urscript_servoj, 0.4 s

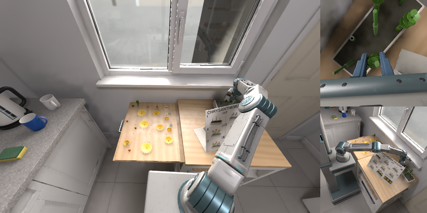R joints 41 66 29 50 -41 52 37, 713 -404 127, 23 -26 -94, -75 -66 0, 25. Torso joints 536. Base. Head 3 46. Camera 4 154 769, 70 3 -72, 5 -100 0
servoj([0.7162, 1.1569, 0.5012, 0.8667, -0.7148, 0.9155, 0.6431])
rq_move(197)
set_torso([0.536])
set_base([0.000, 0.000, 0.0000])
set_head([0.0494, 0.7981])

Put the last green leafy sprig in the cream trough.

servoj([0.7148, 1.1609, 0.4985, 0.8674, -0.7150, 0.9109, 0.6451])
rq_move(160)
set_base([0.000, 0.000, 0.0001])
